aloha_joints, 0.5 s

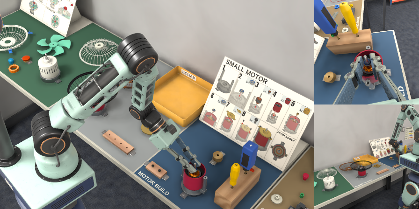R joints 24 47 24 131 -108 64 -13, 434 -215 125, 23 -73 -64, -95 -30 1, 20. Torso joints 440. Base. Camera -314 -905 1418, 46 55 -70, 76 -65 -1
[0.413, 0.823, 0.410, 2.283, -1.891, 1.123, -0.224, 0.14, 0.440, 0.000, 0.000, 0.000]

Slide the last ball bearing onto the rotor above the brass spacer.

[0.419, 0.813, 0.414, 2.286, -1.884, 1.112, -0.236, 0.22, 0.440, 0.000, 0.000, 0.000]
